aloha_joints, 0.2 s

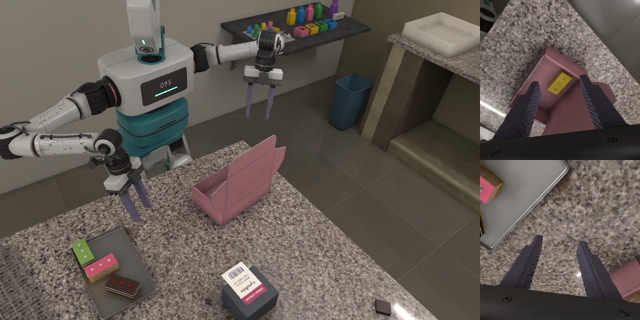R joints 101 76 -89 117 91 -83 14, 450 -330 117, 28 10 -96, -46 89 -4, 52. L joints 109 45 -75 98 109 -101 13, 456 175 263, 14 -21 -97, 72 69 -5, 60. Torso joints 330. Base. Camera 1174 -690 1044, -50 55 -67, 70 71 6
[1.910, 0.793, -1.309, 1.711, 1.899, -1.768, 0.226, 0.47, 1.768, 1.322, -1.556, 2.033, 1.596, -1.453, 0.241, 0.41, 0.330, 0.000, 0.000, 0.000]

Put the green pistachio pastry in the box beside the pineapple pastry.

[1.910, 0.793, -1.309, 1.712, 1.899, -1.768, 0.227, 0.47, 1.757, 1.423, -1.539, 2.011, 1.581, -1.491, 0.281, 0.41, 0.330, 0.000, 0.000, 0.000]
